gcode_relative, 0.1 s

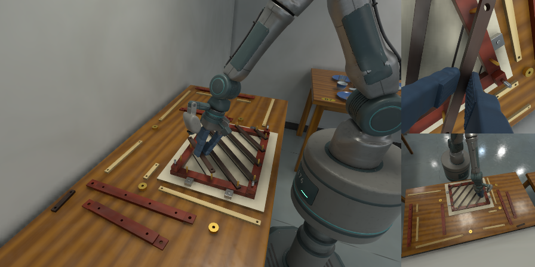R 554 -53 81, 33 13 -94, 87 35 35, 14. Base. Camera 577 563 576, -4 -83 -56, -100 4 2

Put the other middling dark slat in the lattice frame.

G91 G1 X-0.3 Y0.2 Z-1.3 A0.0 B0.0 C0.0 S8.9
